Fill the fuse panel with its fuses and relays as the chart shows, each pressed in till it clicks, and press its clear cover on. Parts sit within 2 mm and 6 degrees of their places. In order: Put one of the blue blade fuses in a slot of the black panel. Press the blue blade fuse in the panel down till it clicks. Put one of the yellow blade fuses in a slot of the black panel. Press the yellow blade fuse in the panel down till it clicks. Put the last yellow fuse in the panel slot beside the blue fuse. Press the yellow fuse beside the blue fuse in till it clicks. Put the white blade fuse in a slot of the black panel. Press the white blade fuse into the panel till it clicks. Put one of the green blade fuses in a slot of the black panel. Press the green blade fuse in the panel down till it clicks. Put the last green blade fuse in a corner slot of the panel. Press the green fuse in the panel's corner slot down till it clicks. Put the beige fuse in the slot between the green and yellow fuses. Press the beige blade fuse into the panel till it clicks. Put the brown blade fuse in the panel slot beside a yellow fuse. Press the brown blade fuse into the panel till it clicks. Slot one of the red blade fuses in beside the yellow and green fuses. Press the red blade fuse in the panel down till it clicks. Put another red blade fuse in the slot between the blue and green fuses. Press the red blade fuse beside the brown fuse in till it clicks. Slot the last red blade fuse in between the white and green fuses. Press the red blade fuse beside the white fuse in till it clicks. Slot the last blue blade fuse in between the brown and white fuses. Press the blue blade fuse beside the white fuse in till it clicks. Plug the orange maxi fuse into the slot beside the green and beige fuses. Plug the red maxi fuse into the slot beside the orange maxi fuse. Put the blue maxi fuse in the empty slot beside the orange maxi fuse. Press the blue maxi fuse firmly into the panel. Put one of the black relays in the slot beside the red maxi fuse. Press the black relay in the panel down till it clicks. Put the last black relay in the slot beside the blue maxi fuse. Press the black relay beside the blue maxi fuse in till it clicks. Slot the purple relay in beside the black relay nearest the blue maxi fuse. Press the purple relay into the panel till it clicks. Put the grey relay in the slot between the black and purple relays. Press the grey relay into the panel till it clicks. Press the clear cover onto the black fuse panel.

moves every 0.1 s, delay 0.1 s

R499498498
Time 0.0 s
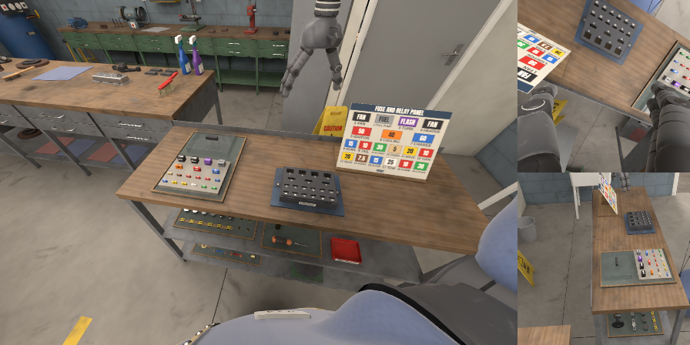C547 R542563403500600500403500478152t500408677i515590678m485590678e623462329 E488547

E507501
E525503
R499499499 E552506
E583509
E611512
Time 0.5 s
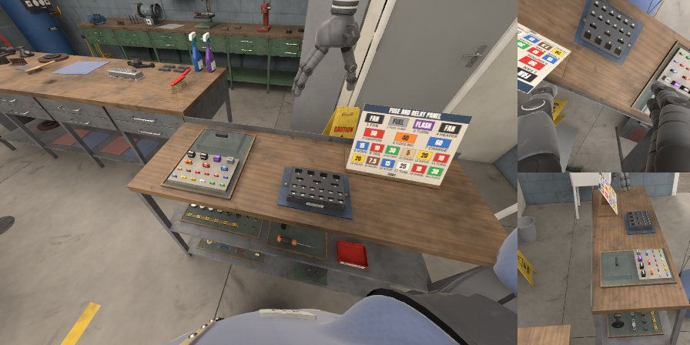C548 R564563397500600500400500491152t500408677i515590678m485590678e635462313 E495548

E635514
E652516
E663517
E665518
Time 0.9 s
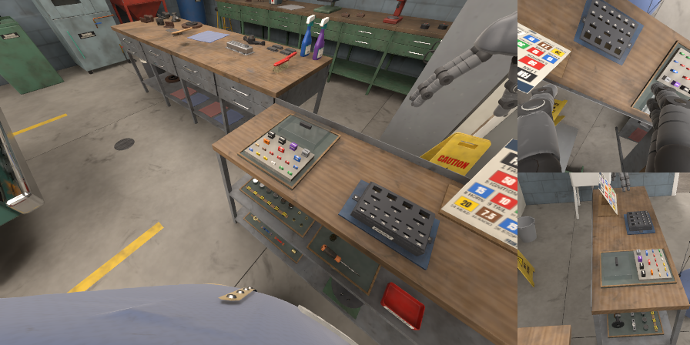C551 R646562336500600500412500547152t500408677i515590678m485590678e659460227 E529551

E660518
E647516
E627514
E601511
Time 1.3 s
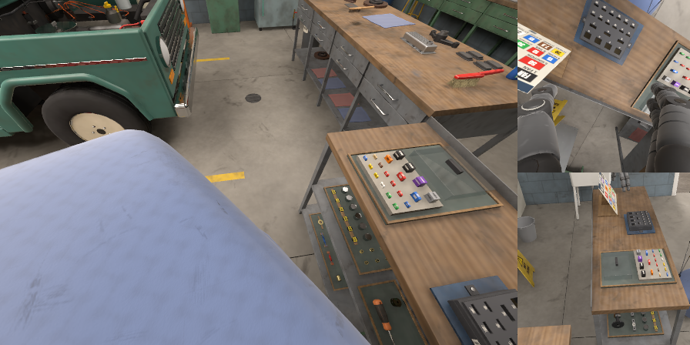C555 R680560222500600500461500592152t500408677i515590678m485590678e622459130 E568555

E571508
hold
hold
hold
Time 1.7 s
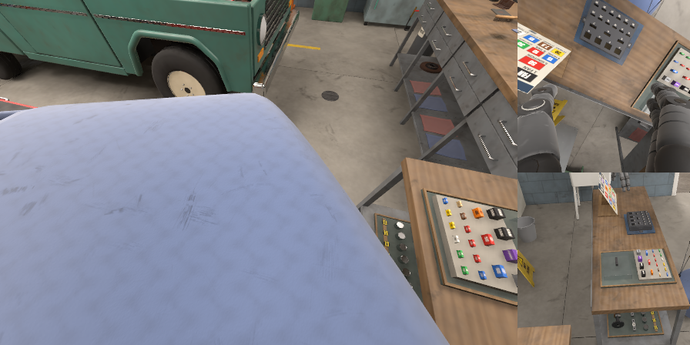C557 R670560170500600500490500600152t500408677i515590678m485590678e586458099 E585557

hold
hold
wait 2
E498499
E486498
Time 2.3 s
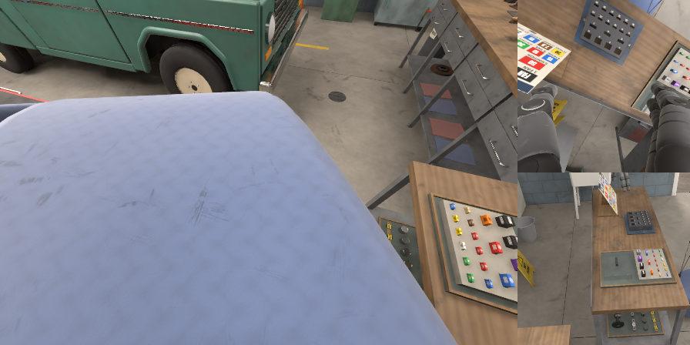C557 R669560168500600500491500600152t500408677i515590678m485590678e585458098 E586557

E465495
E438491
E410487
E385484
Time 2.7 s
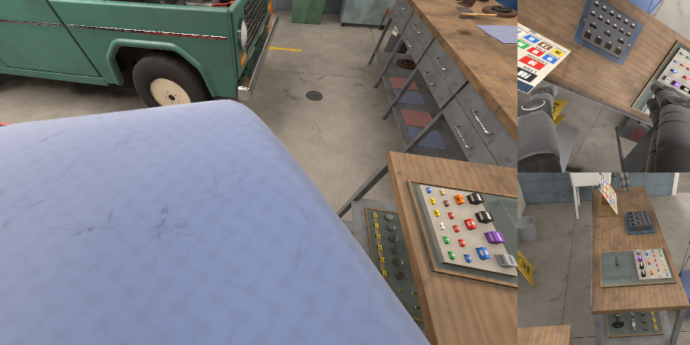C555 R679560206500600500470500595152t500408677i515590678m485590678e612459119 E573555

E363481
E346479
E333477
E327476
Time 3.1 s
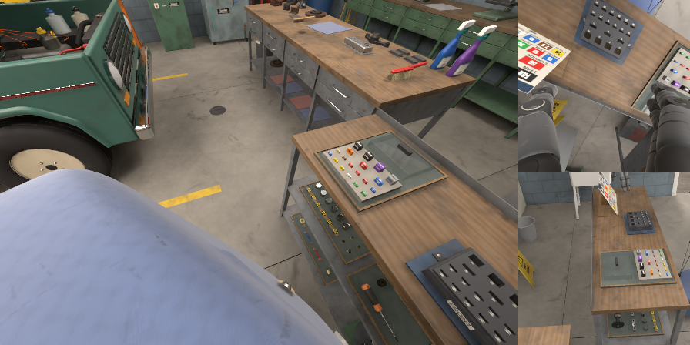C551 R660562314500600500419500559152t500408677i515590678m485590678e657461205 E537550

E326475
E330476
E340478
E356480
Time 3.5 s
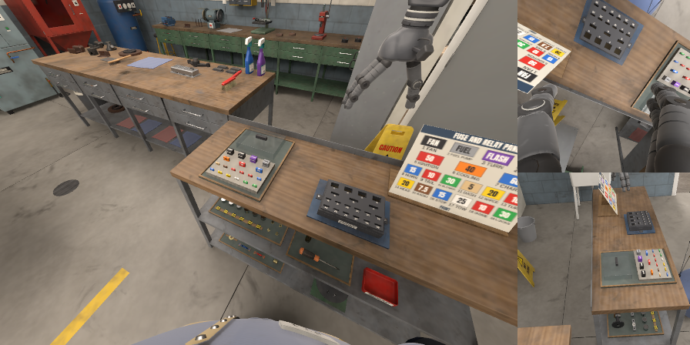C545 R561564397500600500401500489152t500408677i515590678m485590678e633463315 E494544

E376483
E401486
E428490
E457494
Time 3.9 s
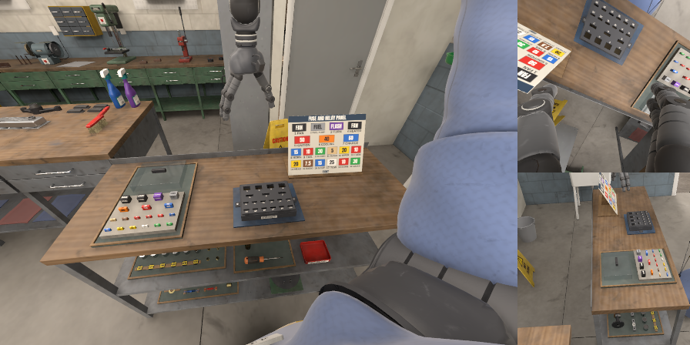C541 R483565406500600500415500447152t500408677i515590678m485590678e584464362 E469541

hold
hold
hold
hold
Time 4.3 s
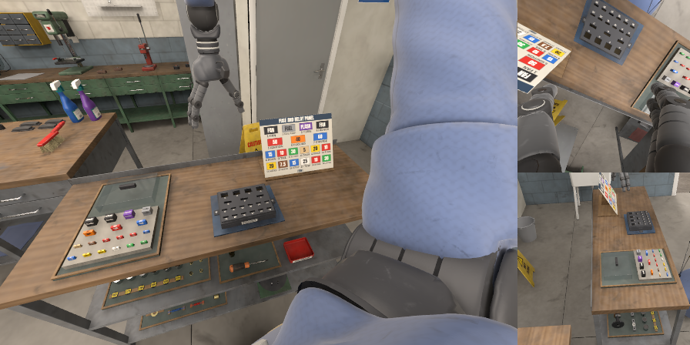C541 R464565402500600500421500438152t500408677i515590678m485590678e569464370 E463540

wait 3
B500504501
B501511502
B502519503
B503526505
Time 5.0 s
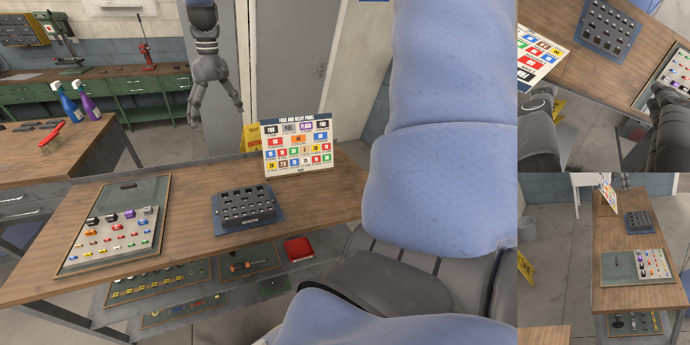C541 R464566402500600500421499438152t500408677i515590678m485590678e566464369 E463540

B504534507
B505542509
B506549510
B506554511
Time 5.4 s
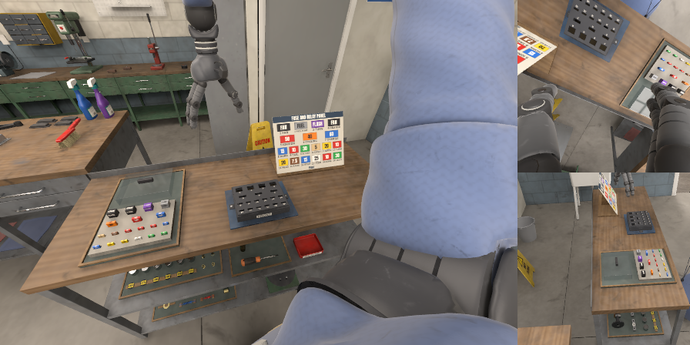C541 R464565402500600500421500438152t500408677i515590678m485590678e565464368 E463540

B506559512
B507563513
B508566513
B508569514
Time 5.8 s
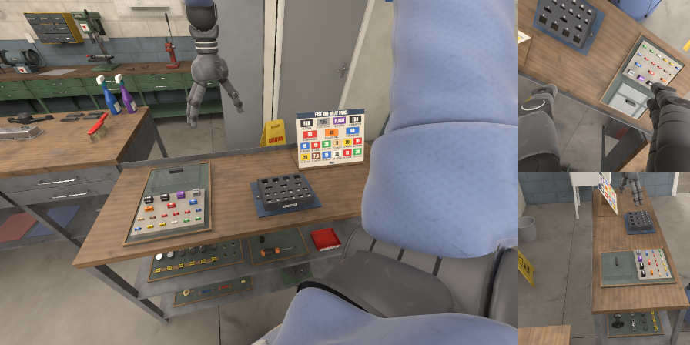C541 R464565402500600500421500438152t500408677i515590678m485590678e564464368 E463540

B507570514
B507571514
B508570514
B508568514
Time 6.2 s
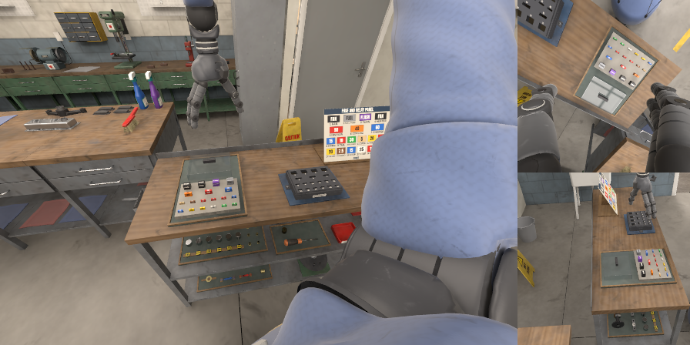C541 R464565402500600500421500438152t500408677i515590678m485590678e565464368 E463540

B507565513
B506561512
B506557512
B506552511
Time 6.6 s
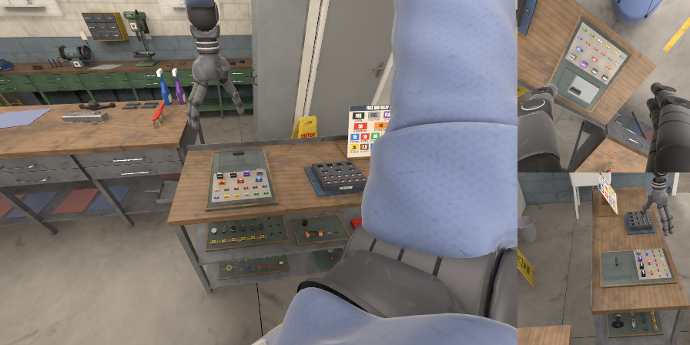C541 R465565403500600500421500438152t500408677i515590678m485590678e567464369 E463540

B505545509
B504538507
B504531506
B503524505
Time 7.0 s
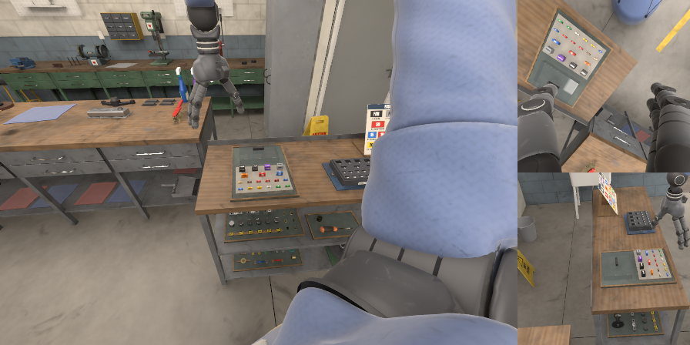C541 R465565403500600500421500438152t500408677i515590678m485590678e569464370 E463540

B502516503
hold
hold
hold
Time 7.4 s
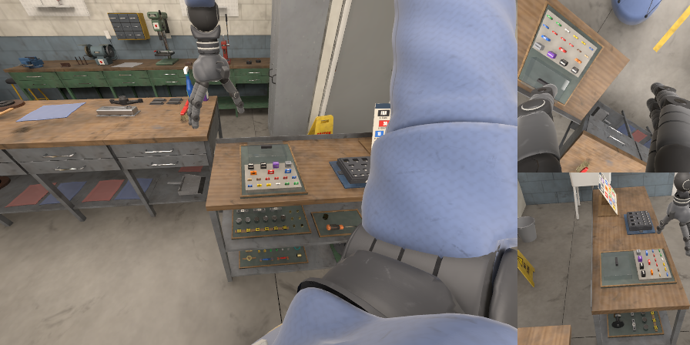C540 R465565403500600500421500438152t500408677i515590678m485590678e570464371 E463540

hold
hold
R498498497
hold
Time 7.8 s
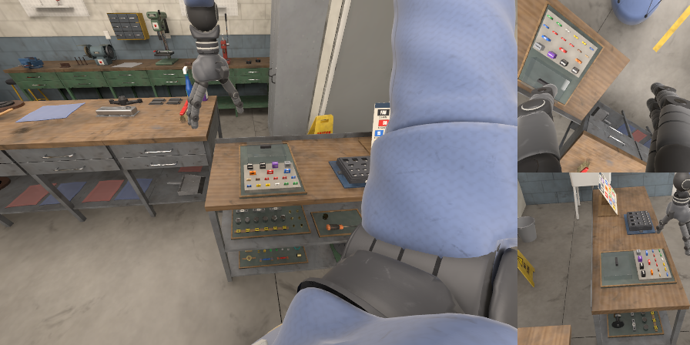C541 R464565402500600500421500438152t500408677i515590678m485590678e569464370 E463540

hold
hold
hold
hold
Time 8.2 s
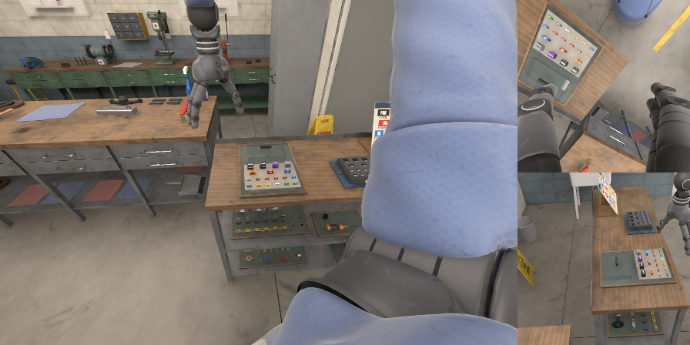C541 R465565402500600500421500438152t500408677i515590678m485590678e569464370 E463540

hold
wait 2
R504507496501496500500t500502500i500498500m500498500
R510517493502492500500t500511500i500489500m500489500
R516527490502488499500t500512500i500488500m500488500
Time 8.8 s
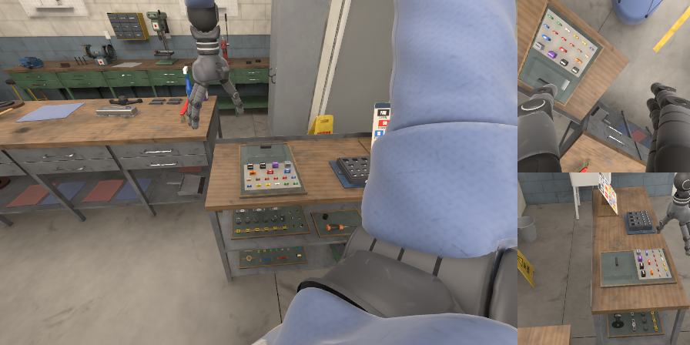C541 R466568402500600501424500435152t500410677i515589678m485589678e572466371 E463540

R519533488503484499500t500511499i500489499m500489499
R520537487503482499500t500508499i500490499m500490499e521519509
R521537487503482500500t500506500i500489500m500489500
R521537487503483500500t500506500i500488500m500488500
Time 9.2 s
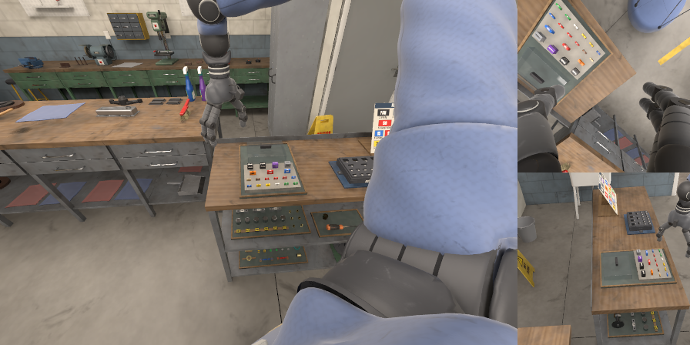C541 R474583398501600505441504419126t500424676i515573678m485573678e579472374 E463540

R520535487503483499500t500506500i500488500m500488500
R516532489503482499500t500507500i500488500m500488500
R512530491503483499500t500508500i500488500m500488500e512518509
R510531492502489500500t500508500i500488500m500488500
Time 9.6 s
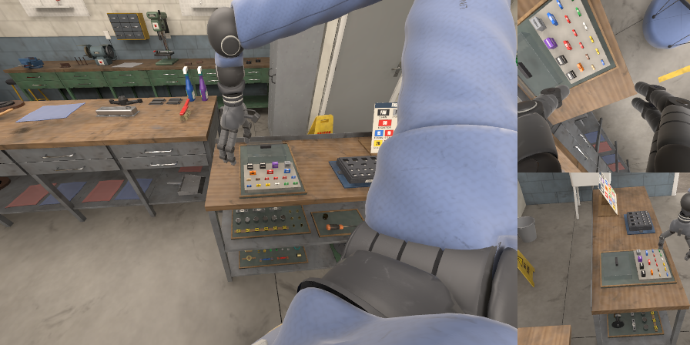C541 R482599394500600510465509407104t500432677i515559678m485559678e585478376 E463540

R509534494t500509500i500488497m500488497
R507535496t500509500i500488492m500488492
R504534496t500510500i500488487m500488487
R502527497t500510500i500488485m500488485
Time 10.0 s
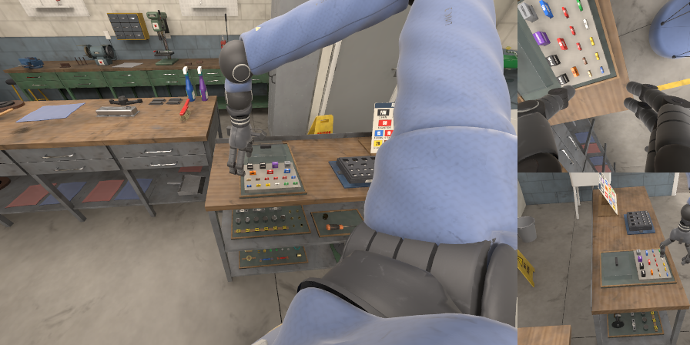C541 R485614392499599511471510405078t500442677i515543673m485543673e584485381 E463540

R500519498t500510498i500489490m500489490
R500509498t500512490i500489495m500489495
R500502498t500512485i500491498m500491498e502508504
Rt500511484i500487499m500487499
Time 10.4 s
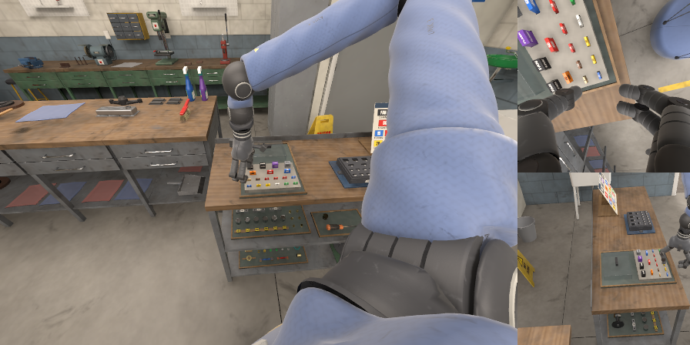C541 R486622391499599511471510405050t500457671i515529661m485529661e583488383 E463540

Rt500510491i500489500m500489500
Rt500508496i500495500m500495500
Rt500507499i500496500m500496500
Rt500506500
